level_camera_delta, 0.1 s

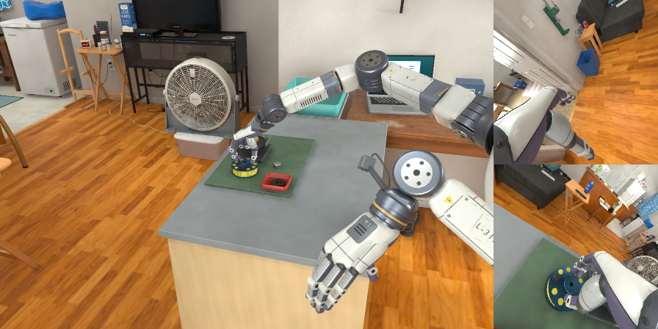R -32 668 1287, -1 100 0, -90 -1 44, 42, tips 15 18 124, 23 75 125, 6 76 125, -10 40 66, -21 39 59. L 143 511 515, 0 100 0, 93 0 36, 96, tips 15 12 123, 21 -106 124, 4 -106 125, -13 -107 122, -28 -104 102. Base. Camera 729, -2 47 88, 100 4 0

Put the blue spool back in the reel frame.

R500505499500500500501t500500500i500500500m500500500r500500500l500500500 L500500500 B500500500
